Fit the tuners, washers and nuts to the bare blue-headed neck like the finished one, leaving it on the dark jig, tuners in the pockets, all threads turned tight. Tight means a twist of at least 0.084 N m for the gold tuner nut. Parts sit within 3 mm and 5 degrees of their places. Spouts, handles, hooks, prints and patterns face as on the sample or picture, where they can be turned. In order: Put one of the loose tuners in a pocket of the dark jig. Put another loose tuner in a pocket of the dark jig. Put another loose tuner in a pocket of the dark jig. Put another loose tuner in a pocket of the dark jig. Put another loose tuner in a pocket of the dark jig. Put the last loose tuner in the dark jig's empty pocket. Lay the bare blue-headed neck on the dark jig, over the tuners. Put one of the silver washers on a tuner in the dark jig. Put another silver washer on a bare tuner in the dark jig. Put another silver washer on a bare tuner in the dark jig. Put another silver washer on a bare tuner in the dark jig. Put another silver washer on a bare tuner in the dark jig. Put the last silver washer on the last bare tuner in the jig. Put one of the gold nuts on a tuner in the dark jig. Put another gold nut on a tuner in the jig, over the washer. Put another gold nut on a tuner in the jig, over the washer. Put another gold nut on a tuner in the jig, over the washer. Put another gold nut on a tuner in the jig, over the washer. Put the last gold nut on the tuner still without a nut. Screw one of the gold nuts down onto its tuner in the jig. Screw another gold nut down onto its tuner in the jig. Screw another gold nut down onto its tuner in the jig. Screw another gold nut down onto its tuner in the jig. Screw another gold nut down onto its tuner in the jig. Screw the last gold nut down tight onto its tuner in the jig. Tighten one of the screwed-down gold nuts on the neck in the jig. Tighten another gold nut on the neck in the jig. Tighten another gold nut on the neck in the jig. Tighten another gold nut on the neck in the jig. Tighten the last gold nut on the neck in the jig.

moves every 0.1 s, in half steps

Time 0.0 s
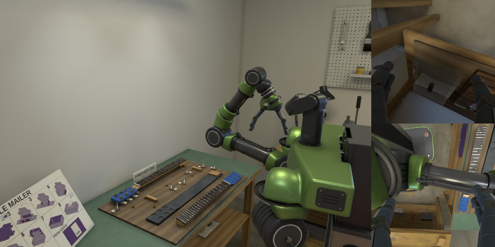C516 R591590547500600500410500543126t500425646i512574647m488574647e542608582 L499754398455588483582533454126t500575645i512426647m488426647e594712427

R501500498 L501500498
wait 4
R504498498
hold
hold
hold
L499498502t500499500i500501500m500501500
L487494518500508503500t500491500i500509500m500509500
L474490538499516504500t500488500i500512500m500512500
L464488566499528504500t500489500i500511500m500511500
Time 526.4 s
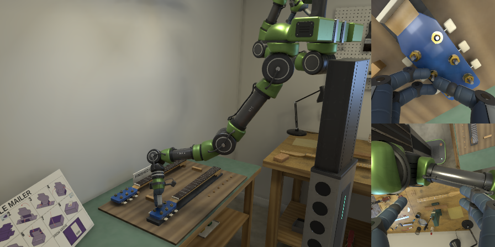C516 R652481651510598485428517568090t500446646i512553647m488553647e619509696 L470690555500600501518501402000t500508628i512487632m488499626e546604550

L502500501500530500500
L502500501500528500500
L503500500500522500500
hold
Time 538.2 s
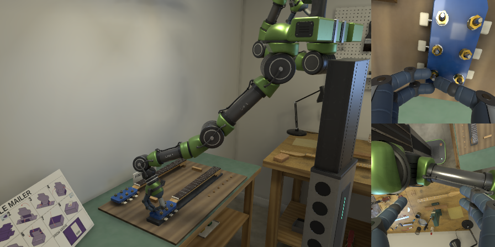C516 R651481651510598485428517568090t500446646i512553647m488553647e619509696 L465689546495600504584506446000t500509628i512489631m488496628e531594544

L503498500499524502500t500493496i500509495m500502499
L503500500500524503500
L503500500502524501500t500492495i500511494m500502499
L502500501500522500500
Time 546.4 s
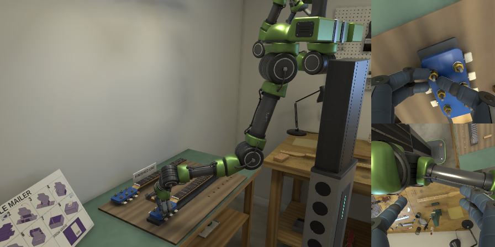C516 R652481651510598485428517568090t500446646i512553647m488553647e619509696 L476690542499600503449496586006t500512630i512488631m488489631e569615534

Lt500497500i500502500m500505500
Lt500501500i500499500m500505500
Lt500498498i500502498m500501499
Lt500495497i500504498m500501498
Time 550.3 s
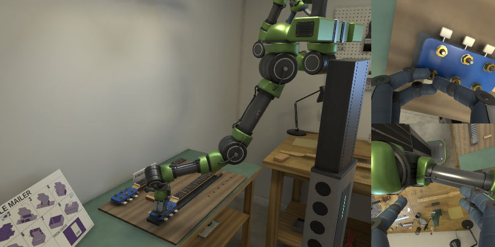C516 R652481651509598485428517568090t500446646i512553647m488553647e619509696 L476690541501600503536497593000t500508628i512487631m488499627e551608532

L500500497500532500500
L500500497500532500500
L500500497500532500500
L500500497500532500500
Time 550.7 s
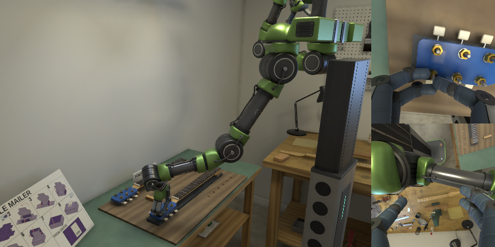C516 R652481651509598485428517568090t500446646i512553647m488553647e619509696 L476690541502600502552497585000t500508628i512487631m488499627e547606532

L500500497500532500500
L501500498501532498500
L500500497500532500500
L500500497500532500500
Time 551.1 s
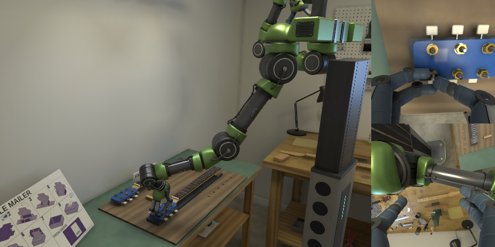C516 R652481651509598485428517568090t500446646i512553647m488553647e619509696 L476690541502600502566497575000t500508628i512487631m488499627e544604533

L501500498500532500500
L500500500500532500500
L498500499500532500500
L498500499500530500500
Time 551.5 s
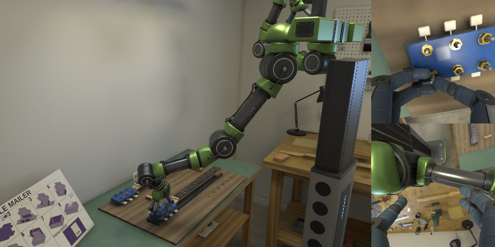C516 R652481651509598485428517568090t500446646i512553647m488553647e619509696 L475690540503600502578497562000t500508628i512487631m488499627e540602533

L500500500500530500500
L500500500500524500500
L500500500500516500500
hold
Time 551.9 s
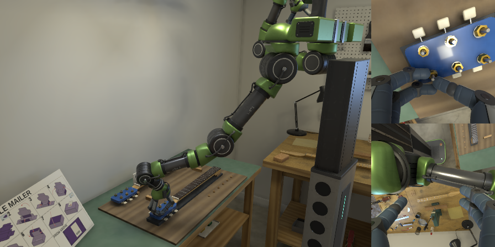C516 R652481651509598485428517568090t500446646i512553647m488553647e618509696 L475690540503600501585497552000t500508628i512487631m488499627e538600534

hold
hold
L503498500
hold
hold
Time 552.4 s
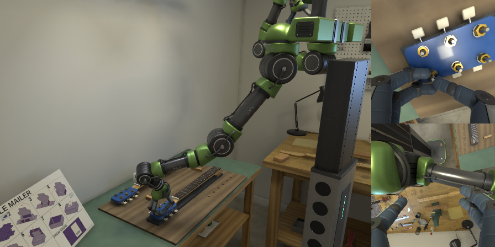C516 R651481651510598485428517568090t500446646i512553647m488553647e619509696 L475690540503600501586497552000t500508628i512487631m488499627e538600534

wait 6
Lt500493496i500509496m500502499
Lt500499500i500501500m500501500
Lt500501500i500499500m500499500
Lt500503500i500497500m500497500
Lt500504500i500496500m500496500
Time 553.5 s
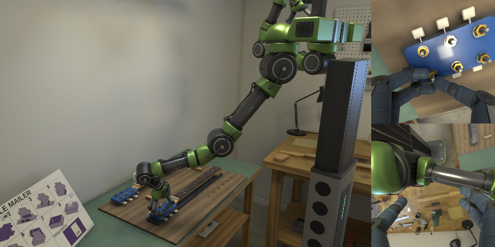C516 R651481651510598485428517568090t500446646i512553647m488553647e619509696 L475690540503600501586497552001t500510628i512486631m488497627e538600534

hold
Lt500502500i500499500m500496500
Lt500502501i500502500m500493502
L503498500500496500500m500493503
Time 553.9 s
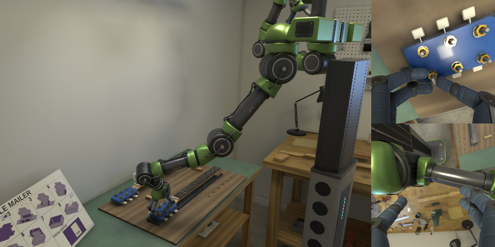C516 R651481651510598485428517568090t500446646i512553647m488553647e619509696 L475690540503600501586497552008t500513629i512485631m488492628e538600534

L503500500500484500500i500502499
L502500501500462500500m500497501
L503500502500428500500t500501500m500498501
L505500504500400500500i500501500
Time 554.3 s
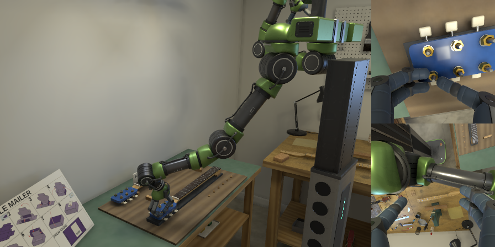C516 R651481651510598485428517568090t500446646i512553647m488553647e619509696 L475690541503600502571497570010t500514629i512486631m488488630e540602533

L508498503500384500500
L508498503502376501500
L506496505502374501500
L505496506502390501500
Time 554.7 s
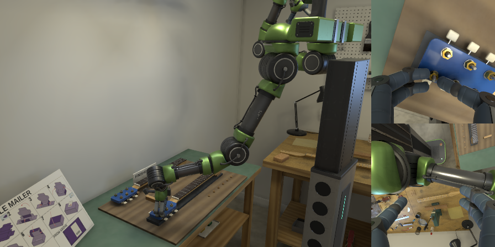C516 R652481651510598485428517568090t500446646i512553647m488553647e619509696 L476690541501600503513497599010t500515629i512487631m488487630e553609532

L504496505502428501500
L503498502502464501500
hold
L503500500
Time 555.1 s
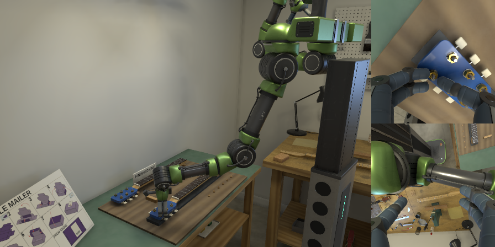C516 R652481651510598485428517568090t500446646i512553647m488553647e618509696 L476690542500600503490497599010t500515629i512487631m488487630e560612533

hold
L503498500500500500500
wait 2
Lt500495500i500505500m500505500
hold
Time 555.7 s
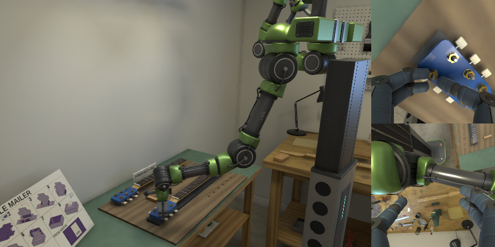C516 R652481651510598485428517568090t500446646i512553647m488553647e619509696 L476690542500600503489497599009t500513629i512487631m488488631e561612533

Lt500495500i500500499m500505500
Lt500501500i500499499m500505500
Lt500498499i500503498m500501499
Lt500497498i500505499m500501499
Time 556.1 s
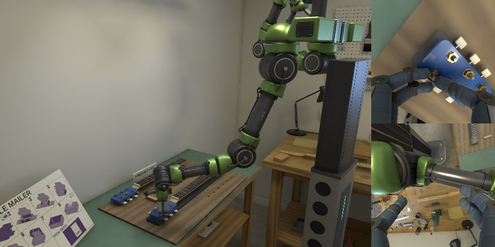C516 R652481651510598485428517568090t500446646i512553647m488553647e619509696 L476690542500600503490497599003t500510629i512487631m488494630e561612533

hold
hold
Lt500498499i500505498
Lt500497499m500501499
Li500506497
Lt500496498m500502499
hold
Lt500495497i500508496m500502499
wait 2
Lt500494496i500509495m500502499
hold
Lt500493496i500510495m500502499
hold
Lt500492495i500511495m500502499
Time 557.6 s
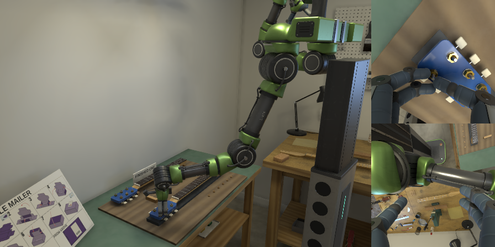C516 R652481651510598485428517568090t500446646i512553647m488553647e618509696 L476690542500600503490497599000t500508628i512488631m488498628e561612533

hold
L501500498500502500500t500491494i500512494m500502498
L501500498500510500500
L501500498500516500500t500490493i500513493m500503498
L501500498500522500500
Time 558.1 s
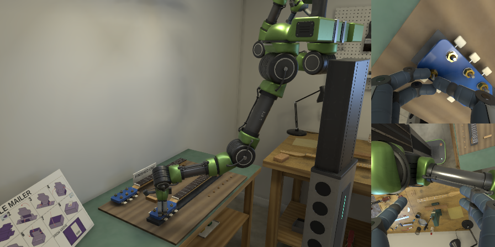C516 R652481651509598485428517568090t500446646i512553647m488553647e619509696 L476690542500600503495497600000t500508628i512488631m488499627e560612533

L501500498500522500500t500489493
L501500498500524500500
L501500498500524500500t500488492i500514492m500503498
L501500498500524500500
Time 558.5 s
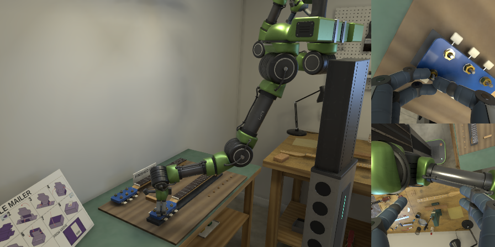C516 R652481651509598485428517568090t500446646i512553647m488553647e619509696 L476690542500600503507497600000t500508628i512487631m488499626e557611533

L501500498500522500500
L501500498500522500500
L500500497500522500500
L500500497501524498500
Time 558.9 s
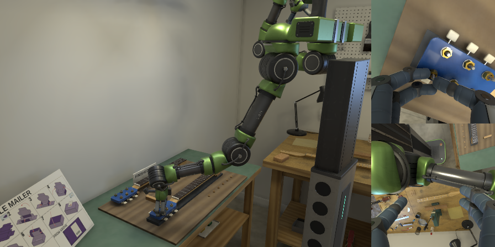C516 R652481651509598485428517568090t500446646i512553647m488553647e619509696 L476690541501600503519497598000t500508628i512487631m488499626e555610532

L500500497501524498500
L501500498500524500500
L501500498500524500500
L501500498500524500500
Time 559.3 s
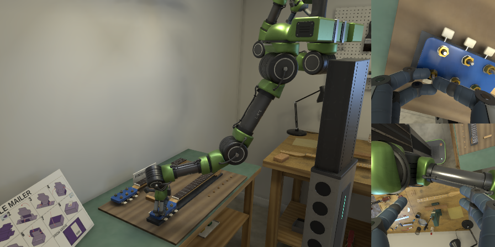C516 R652481651509598485428517568090t500446646i512553647m488553647e619509696 L476690541501600503532497595000t500508628i512487631m488499626e552608532

L501500498500524500500
L501500498500524500500
L500500497500522500500
L501500498500522500500
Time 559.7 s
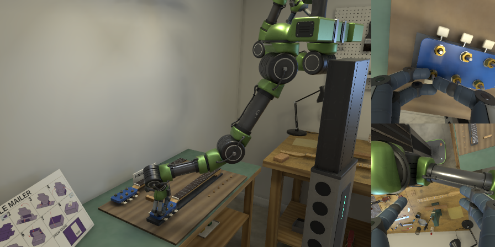C516 R652481651509598485428517568090t500446646i512553647m488553647e619509696 L476690541502600503543497590000t500508628i512487631m488499626e549607532

L501500498500522500500
L501500498500518500500
L501500498501516498500
L501500498500512500500
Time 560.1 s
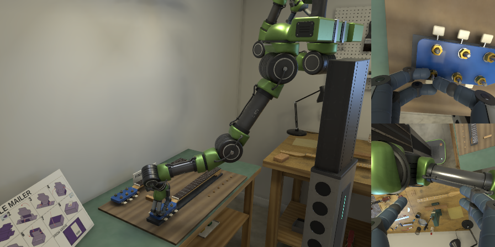C516 R652481651509598485428517568090t500446646i512553647m488553647e619509696 L476690541502600503552497585000t500508628i512487631m488499626e547606532

L501500498500512500500i500516491m500503498
L501500498500510500500
L501500498500510500500
L501500498500512500500
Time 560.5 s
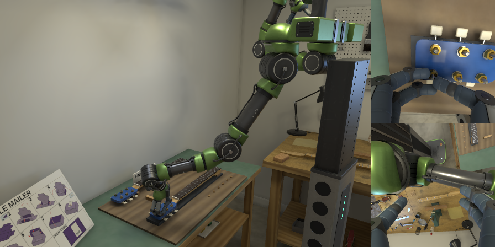C516 R652481651509598485428517568090t500446646i512553647m488553647e619509696 L476690541502600502556497582000t500508628i512487631m488499626e546605532

L501500498500512500500
L501500498500512500500
L501500498500512500500
L501500498500512500500
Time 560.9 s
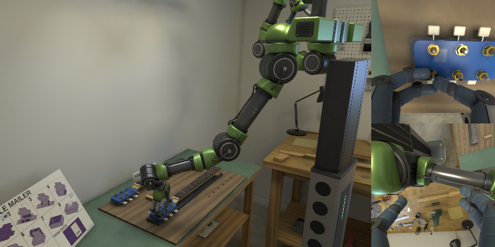C516 R652481651509598485428517568090t500446646i512553647m488553647e619509696 L476690541502600502562497579000t500508628i512487631m488499626e544604533

L501500498500510500500
hold
hold
hold
Lt500490494i500513493m500503499
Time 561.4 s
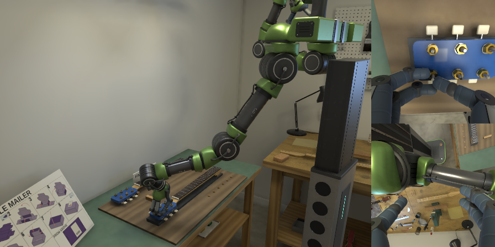C516 R652481651510598485428517568090t500446646i512553647m488553647e619509696 L476690541502600502564497577000t500508628i512487632m488499626e544604533

Lt500496498i500505498m500501500
Lt500501500i500499500m500499500
Lt500502500i500498500m500498500
Lt500504500i500496500m500496500
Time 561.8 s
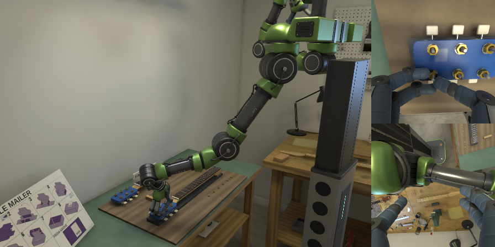C516 R652481651510598485428517568090t500446646i512553647m488553647e619509696 L475690541502600502564497576000t500509628i512486632m488498627e544604533

hold
Lt500503500i500498500
Li500501500
hold
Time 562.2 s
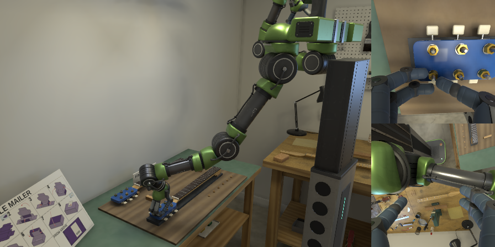C516 R651481651510598485428517568090t500446646i512553647m488553647e619509696 L475690541502600502564497576006t500513628i512484632m488495627e543604533

L502498501498490503500t500501501i500502500m500494502
L503496502492478507500i500502499m500493502
L504496501492478507500m500493502
L504496501t500501501m500496502
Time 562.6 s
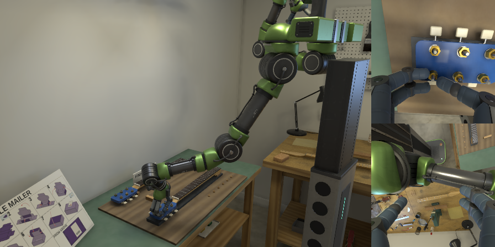C516 R651481651510598485428517568090t500446646i512553647m488553647e619509696 L475690541500600499557501582009t500514629i512486631m488489629e547606533

hold
Lm500499501
hold
hold
hold
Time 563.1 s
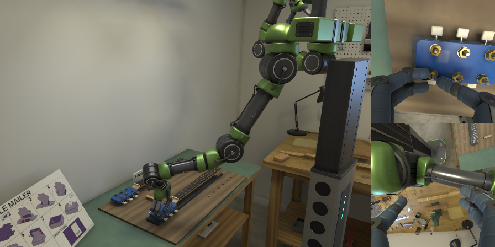C516 R651481651510598485428517568090t500446646i512553647m488553647e619509696 L476690541499600499556502583010t500514629i512486631m488487630e548606533

Lt500497500i500503500m500503500
Lt500495500i500505500m500505500
Li500505500
Lt500499500i500500499m500505500
